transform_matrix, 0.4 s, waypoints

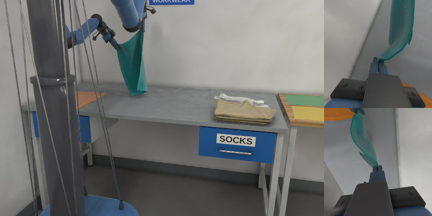R 713 -119 1232, 25 6 -97, 97 -1 25, 2. L 712 64 1122, 47 -38 -79, -88 -23 -42, 6. Base. Camera -1186 -758 1319, 92 25 -30, 26 -97 0
right matrix: -0.007 0.967 0.253 0.713 0.998 -0.008 0.060 -0.119 0.060 0.253 -0.966 1.232; gripper: 0.002
left matrix: 0.020 -0.880 0.475 0.712 -0.896 -0.226 -0.381 0.064 0.443 -0.418 -0.793 1.122; gripper: 0.006
base: 0.000 0.000 0.000

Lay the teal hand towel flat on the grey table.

right matrix: -0.041 0.930 0.366 0.713 0.994 0.002 0.107 -0.120 0.098 0.368 -0.925 1.225; gripper: 0.001
left matrix: -0.106 -0.881 0.462 0.711 -0.958 -0.034 -0.285 0.087 0.267 -0.473 -0.840 1.166; gripper: 0.000
